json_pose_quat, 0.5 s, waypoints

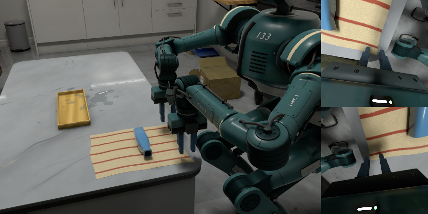R 381 -89 40, 1 0 -100, 100 4 1, 28. L 374 116 36, 0 0 -100, -100 -3 0, 28. Base. Camera 638 896 589, -20 -87 -44, -97 24 -2
{"right": {"position": [0.381, -0.089, 0.040], "rotation": [0.004, 0.693, 0.720, 0.005], "gripper": 0.028}, "left": {"position": [0.374, 0.116, 0.036], "rotation": [0.000, 0.719, -0.695, -0.003], "gripper": 0.028}, "base": [0.000, 0.000, 0.000]}

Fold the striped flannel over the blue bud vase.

{"right": {"position": [0.377, -0.089, 0.034], "rotation": [0.003, 0.693, 0.721, 0.002]}, "left": {"position": [0.372, 0.115, 0.031], "rotation": [0.001, 0.720, -0.694, -0.002]}}
